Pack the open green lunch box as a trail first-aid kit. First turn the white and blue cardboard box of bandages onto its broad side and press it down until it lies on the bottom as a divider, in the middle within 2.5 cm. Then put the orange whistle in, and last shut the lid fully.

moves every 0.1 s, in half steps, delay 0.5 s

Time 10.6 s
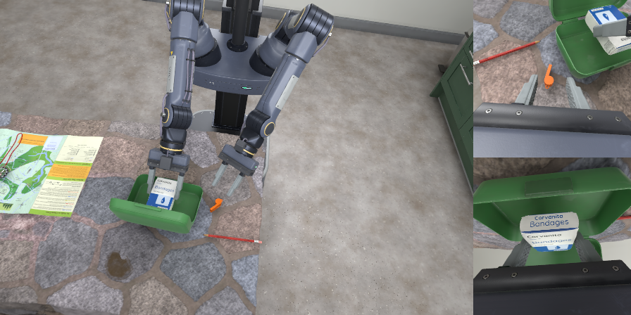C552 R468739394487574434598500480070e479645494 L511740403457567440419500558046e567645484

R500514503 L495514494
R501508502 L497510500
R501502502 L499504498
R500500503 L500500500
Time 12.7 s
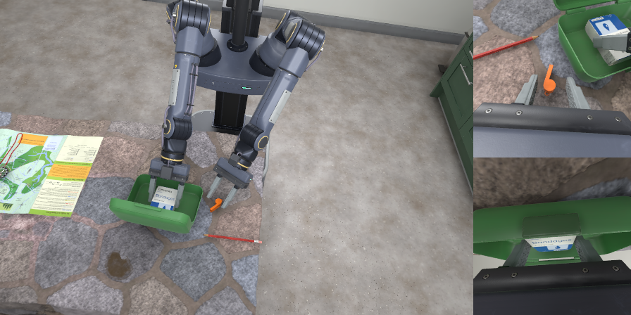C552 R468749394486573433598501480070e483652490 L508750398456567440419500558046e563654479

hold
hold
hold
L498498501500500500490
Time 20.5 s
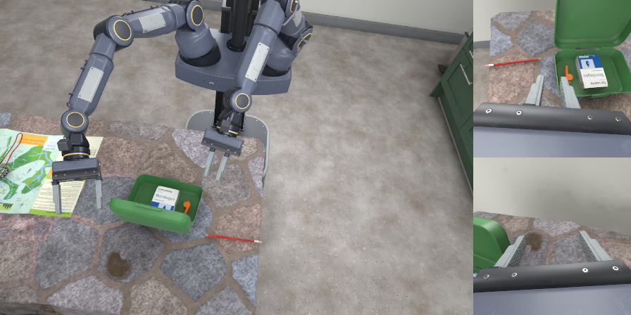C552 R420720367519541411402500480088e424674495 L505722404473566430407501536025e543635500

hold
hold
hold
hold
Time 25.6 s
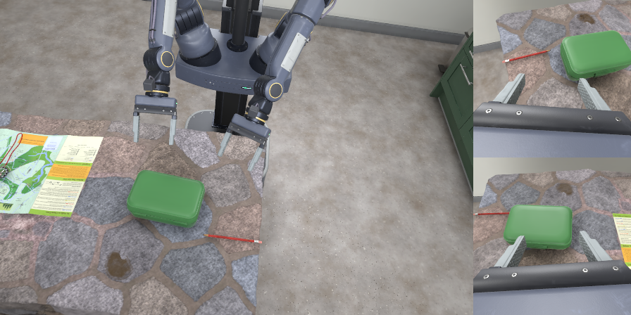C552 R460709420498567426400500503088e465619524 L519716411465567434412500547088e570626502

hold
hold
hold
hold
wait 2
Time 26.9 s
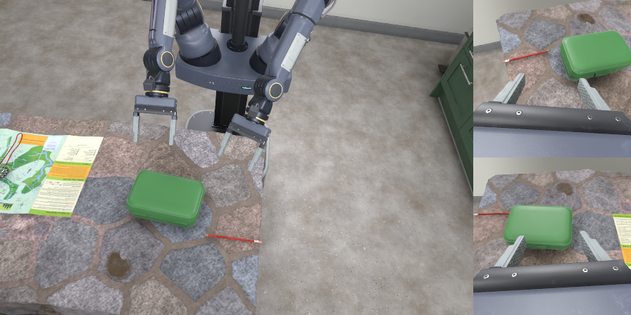C552 R460709420498567426400500503088e465619523 L519716411465567434412500547088e570626502

done
